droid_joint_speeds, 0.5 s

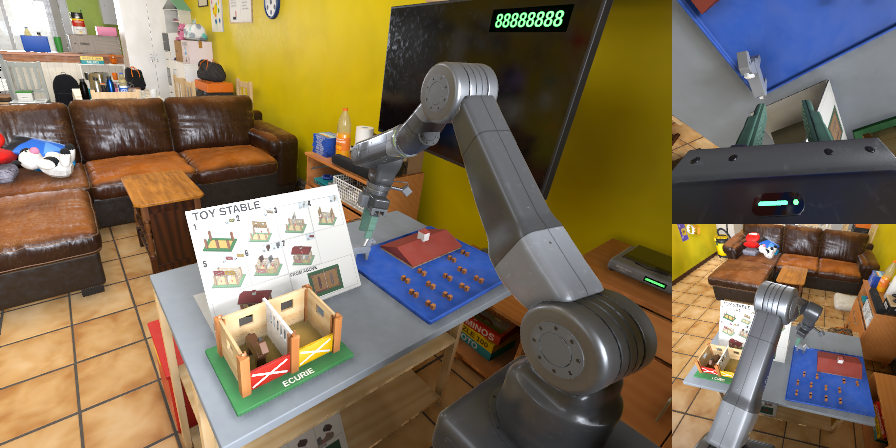R joints 10 57 57 12 65 -84, 686 -137 892, 4 18 -98, -93 36 3, 42. Torso joints 465. Base. Camera -46 508 1383, 73 -53 -44, -57 -82 6

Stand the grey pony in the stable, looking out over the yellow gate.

[0.05, 0.19, -0.31, 0.02, 0.12, -0.20, 0.62, 0.000, 0.000, 0.000, 0.000]
